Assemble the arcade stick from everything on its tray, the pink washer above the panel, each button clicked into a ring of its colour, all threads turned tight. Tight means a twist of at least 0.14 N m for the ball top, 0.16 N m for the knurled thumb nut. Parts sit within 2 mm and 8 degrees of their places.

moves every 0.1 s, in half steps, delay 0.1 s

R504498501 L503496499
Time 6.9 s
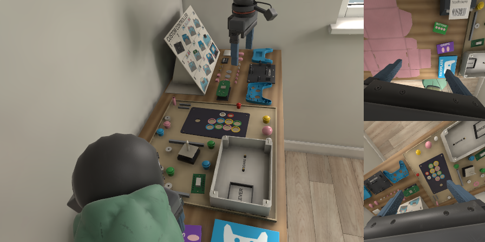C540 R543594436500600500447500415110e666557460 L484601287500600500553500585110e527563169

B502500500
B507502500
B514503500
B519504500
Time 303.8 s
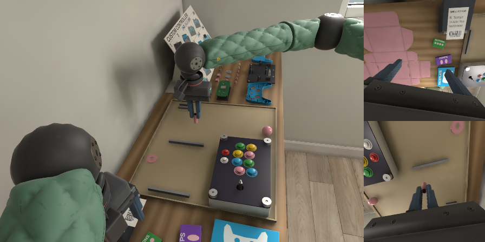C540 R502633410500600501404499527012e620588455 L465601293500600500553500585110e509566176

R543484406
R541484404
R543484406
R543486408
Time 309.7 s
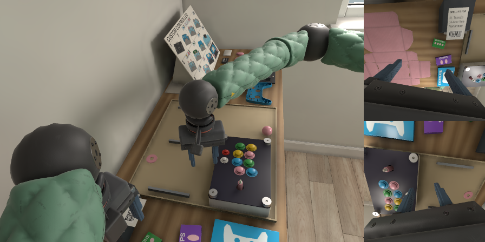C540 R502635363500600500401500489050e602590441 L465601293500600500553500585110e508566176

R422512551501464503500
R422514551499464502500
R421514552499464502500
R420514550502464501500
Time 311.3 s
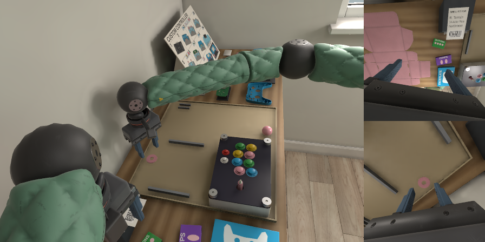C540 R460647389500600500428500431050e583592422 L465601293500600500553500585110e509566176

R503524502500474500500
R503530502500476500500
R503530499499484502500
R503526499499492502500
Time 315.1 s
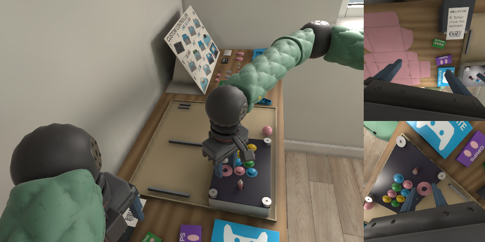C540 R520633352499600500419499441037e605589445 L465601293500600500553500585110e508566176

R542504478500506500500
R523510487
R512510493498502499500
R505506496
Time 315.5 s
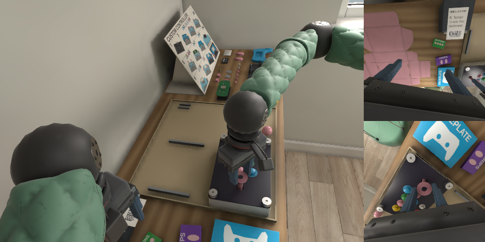C540 R528635348500600500417500444037e607590446 L465601293500600500553500585110e508566176

R503504499
hold
hold
hold
hold
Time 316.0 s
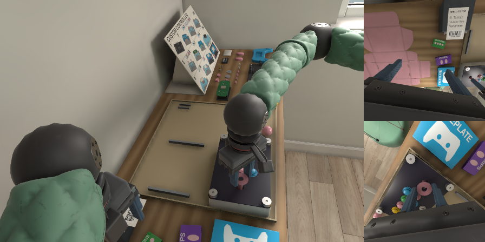C540 R528636348500600500417500444037e607591446 L465601293500600500553500585110e508566176

R504506501492500512500e520516514
R506514502484500523500 Le494502508
R507512505486500520500
R503510502493500510500
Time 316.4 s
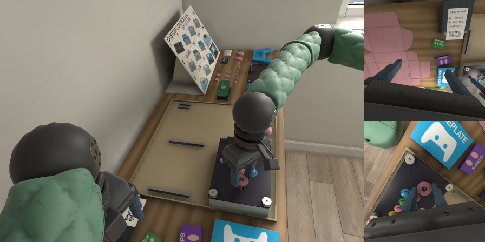C540 R528638348489599493418487444037e612594449 L465602293500600500553500585110e508565176

R501504498497500505500
R502506497498500503500
R501502498
R500500500
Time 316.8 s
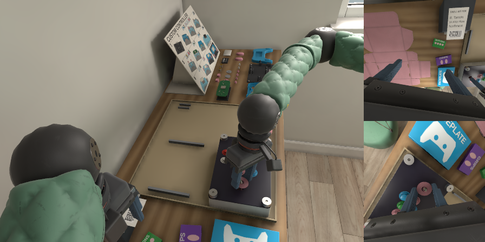C540 R528640348486598490418483445037e614598451 L465601293501600500552500585110e508566176

R498500499501500498500
R498500499503500495500
R499500497506500492500
R503500499508500488500
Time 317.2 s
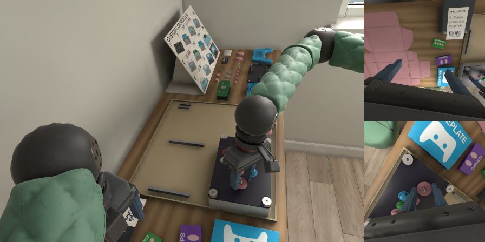C540 R527640347488599492418486445037e613597450 L465601293500600500553500585110e508566176

R504500501510500485500
R506500502511500483500e466478475
R503498502510500490500
hold
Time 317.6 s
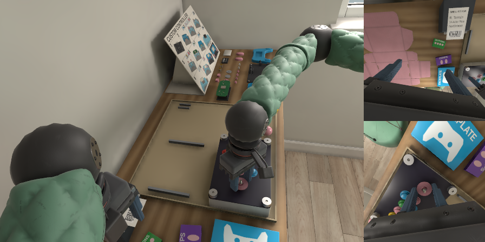C540 R528641348499600500417499444037e608593446 L465601293500600500553500585110e508566176

R504496501
hold
R503498499
R503504499
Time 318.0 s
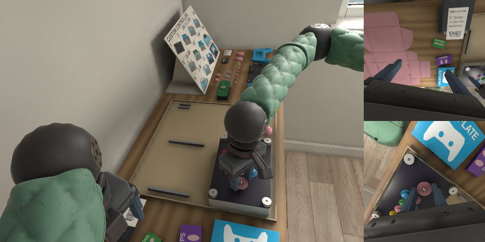C540 R528641348500600500417500444037e607592446 L465601293500600500553500585110e508566176

R502510501
R502514501
R502512501
R503510499
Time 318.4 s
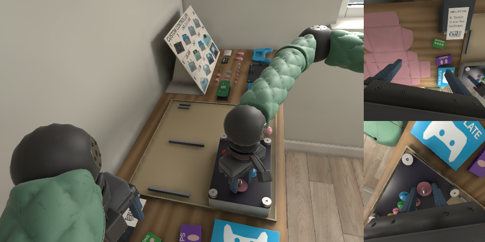C540 R528644348500600500417500444037e607593446 L465601293500600500552500585110e508566176

R503506499
R503502499
R502500501
hold
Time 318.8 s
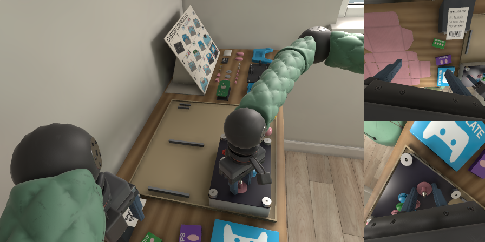C540 R528645348500600500417500444037e607595446 L465601293500600500553500585110e508566176

hold
R503500499500500500510
R503500499500500500508
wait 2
R502494501
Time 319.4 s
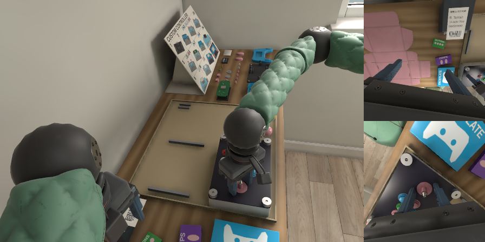C540 R528645348500600500417500444045e607595446 L465601293500600500553500585110e508566176

R502484501
R505466503500500500505
R510448510500498500500
R520446528499496502500
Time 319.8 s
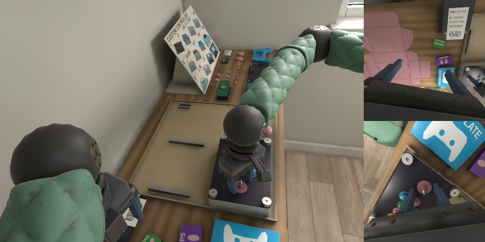C540 R528642348500600500417500444045e607593446 L465601293501600500553500585110e508566176

R533456554499492502500
R543476575500488500500
R549494584500486500500
R549506584500486500500
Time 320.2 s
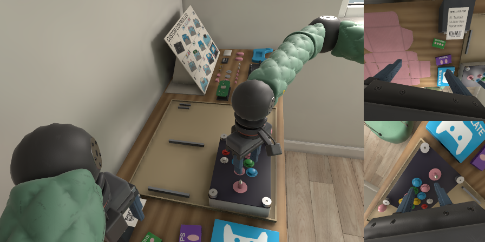C540 R534633359499600500421499439050e617589453 L465601293500600500553500585110e508566176

R549508584501486498500
R549508584501486498500
R550508583500486500500
R550508583500486500500
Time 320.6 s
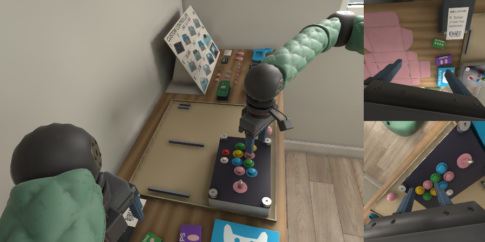C540 R544635377500600500428500431050e636591464 L465601293500600500553500585110e508566176

R550508583500488500500e583502530
R549512581500488500500
R547518580501486498500
R540524569501488498500
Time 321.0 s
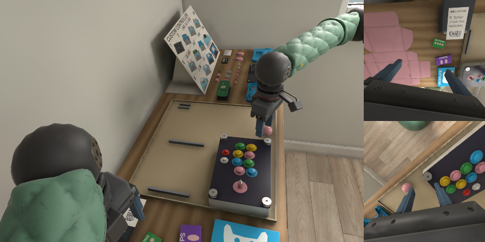C540 R555638396499600500435499424050e656591471 L465601293500600500553500585110e508567176

R532528553500492500500
R522524535500494500500
R512516518
R505512506
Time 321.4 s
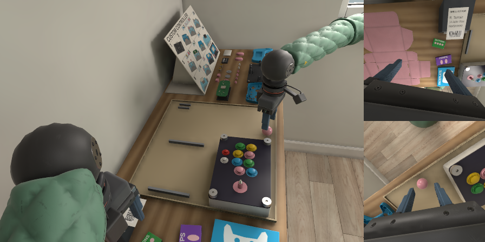C540 R562644408500600500441500419050e669594474 L465601293500600500553500585110e508567176

R503506502
hold
R502498501
hold
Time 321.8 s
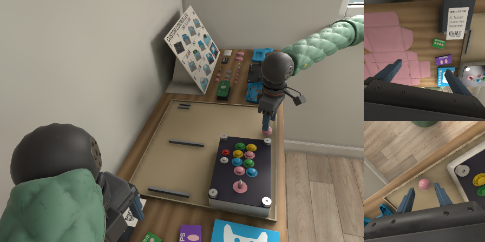C540 R562646409500600500441500419050e671595474 L465601293500600500553500585110e508567176

hold
R500508500
R499520502
R499524502
R502524501
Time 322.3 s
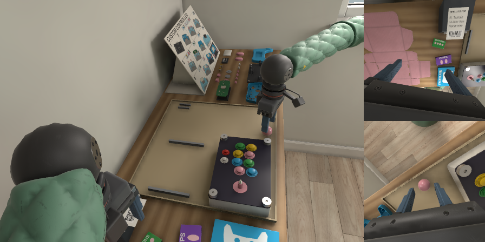C540 R562648409500600500441500419050e670596474 L465601293500600500553500585110e508567176

R503522499
R502520501e494506498
R502514501
R503508499
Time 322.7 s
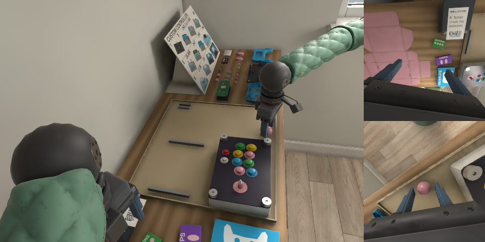C540 R562654409500600500441500419050e670598473 L465601293500600500553500585110e508566176

R503504499
hold
R502498501500500500460
R503498499500500500460
